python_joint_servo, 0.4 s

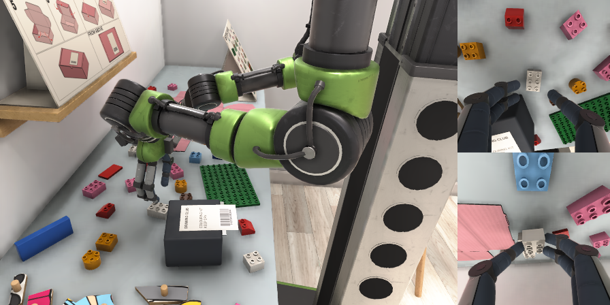R joints -18 -19 96 -51 -62 -52, 437 -195 798, 52 10 -85, -19 98 0, 28, tips 0 -23 145, 12 24 146, -12 21 146. L joints -19 -10 99 40 -82 98, 365 47 825, 0 0 -100, -14 -99 0, 44, tips 0 31 146, 12 -30 147, -12 -30 147. Torso joints 729. Base. Camera 103 622 1281, 15 -85 -50, -98 -20 3
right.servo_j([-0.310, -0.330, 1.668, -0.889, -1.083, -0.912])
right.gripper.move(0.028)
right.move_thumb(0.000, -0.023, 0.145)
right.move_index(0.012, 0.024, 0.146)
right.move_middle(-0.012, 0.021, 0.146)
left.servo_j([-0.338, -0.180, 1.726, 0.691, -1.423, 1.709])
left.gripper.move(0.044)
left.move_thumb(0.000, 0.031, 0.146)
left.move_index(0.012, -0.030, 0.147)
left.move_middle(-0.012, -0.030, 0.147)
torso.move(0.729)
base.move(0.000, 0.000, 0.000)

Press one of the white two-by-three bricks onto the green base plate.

right.servo_j([-0.320, -0.368, 1.616, -0.930, -1.034, -0.823])
right.gripper.move(0.023)
right.move_thumb(0.000, -0.020, 0.145)
right.move_index(0.012, 0.021, 0.146)
right.move_middle(-0.012, 0.020, 0.146)
